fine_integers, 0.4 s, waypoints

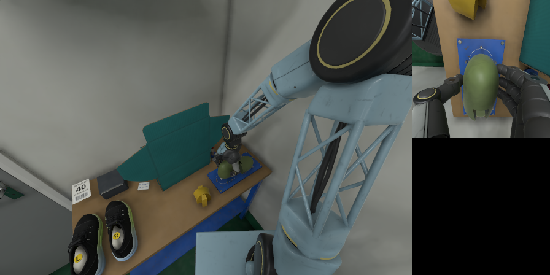R 503 76 101, 2 0 -100, 86 50 2, 70, tips 0 -48 176, 30 38 178, 0 46 178, -30 43 178. Base. Camera 22 202 811, 71 -2 -71, -2 -100 0
50295,7584,10124,15589,27062,222,7031,0,-4807,17568,3034,3794,17763,0,4555,17808,-3034,4330,17795,0,0,0

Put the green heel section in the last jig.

49932,8212,9427,15592,27081,283,5511,0,-3025,17272,3034,3290,17664,0,3171,17612,-3034,3195,17605,5,0,5
